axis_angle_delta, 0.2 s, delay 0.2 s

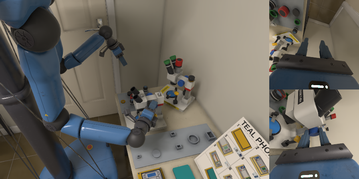R 453 -178 161, 68 72 -15, 23 -2 97, 34. L 426 214 198, 40 0 -92, 1 100 0, 40. Base. Camera 161 -731 801, 26 72 -65, 94 -35 -1

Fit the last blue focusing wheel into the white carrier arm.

right position: 0.2 1.5 0.0; rotation: 0.33 -0.01 0.94 0.4; gripper: 0.0
left position: 0.0 0.1 0.0; rotation: -0.94 0.34 0.01 0.1
base: 0.0 0.0 0.0
